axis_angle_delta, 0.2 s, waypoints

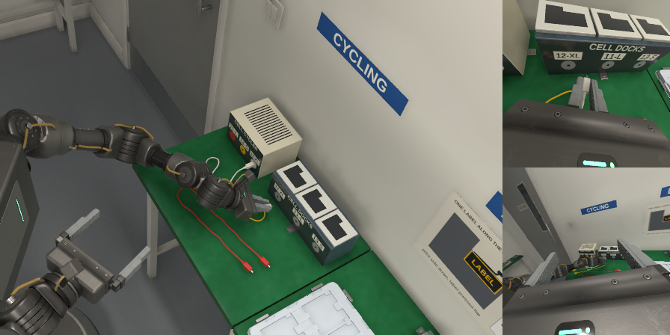R 394 -83 553, 52 85 -7, 85 -52 -4, 110. L 728 344 71, 79 27 -55, 32 -95 0, 13. Base. Camera 529 -609 1486, 8 61 -79, 99 5 14

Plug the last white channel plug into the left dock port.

right position: 0.0 0.0 0.0
left position: -0.2 2.0 -0.8; rotation: 0.00 0.00 1.00 10.0; gripper: 0.0
base: 0.0 0.0 0.0
